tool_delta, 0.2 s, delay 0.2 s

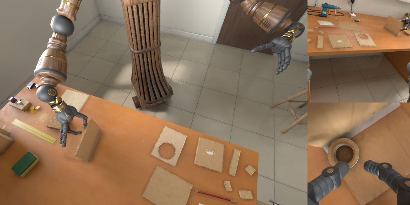R -387 733 321, 37 87 -34, -63 -4 -77, 19, tips 0 -22 144, 23 101 130, 0 14 145, -23 101 130. L 526 530 579, -72 19 -67, -70 -18 69, 126, tips 0 76 145, 23 -74 147, 0 -74 147, -23 -74 147. Camera 1545, -2 84 55, 100 3 0

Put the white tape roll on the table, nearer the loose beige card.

R501497534500500500505t500501501i500500499m500506502r500500499 L500501500500500500500
